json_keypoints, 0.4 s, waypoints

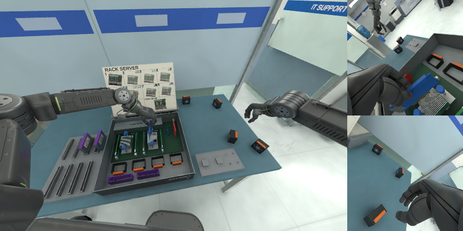R 544 -334 213, 0 0 -100, 100 0 0, 17, tips 13 24 105, 20 54 105, 5 55 105, -9 33 56, -18 33 50. L 507 157 166, 0 0 -100, -13 99 0, 1, tips 13 -33 104, 20 -46 106, 6 -47 105, -8 -27 56, -18 -33 45. Base. Camera 134 2 634, 69 6 -72, 8 -100 0
{"right": {"points": [544.0, -333.5, 333.4, 525.8, -333.6, 213.3, 562.9, -333.5, 213.4], "thumb": [12.5, 24.5, 104.7], "index": [19.8, 53.6, 105.1], "middle": [5.3, 54.6, 105.1], "ring": [-8.7, 33.2, 55.9], "little": [-17.8, 32.9, 49.9]}, "left": {"points": [507.6, 156.1, 285.9, 506.0, 167.1, 165.9, 508.8, 146.0, 165.8], "thumb": [12.7, -32.7, 103.8], "index": [19.9, -46.4, 105.7], "middle": [5.7, -46.6, 104.7], "ring": [-7.7, -27.2, 56.3], "little": [-17.7, -33.1, 45.0]}, "base": [0.0, 0.0, 0.000]}

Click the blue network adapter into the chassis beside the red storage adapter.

{"right": {"points": [544.1, -331.7, 333.9, 526.0, -332.1, 213.9, 562.9, -332.0, 214.0], "index": [19.7, 53.5, 105.1], "middle": [5.2, 54.5, 105.0], "ring": [-8.8, 33.5, 55.8], "little": [-17.5, 32.9, 49.4]}, "left": {"points": [507.2, 158.5, 286.5, 505.8, 168.1, 166.5, 508.3, 148.2, 166.5], "thumb": [20.6, -74.8, 72.1], "index": [14.2, -21.2, 91.5], "middle": [3.6, -25.6, 91.2], "ring": [-7.7, -27.1, 56.3]}, "base": [-11.5, -41.5, -0.030]}
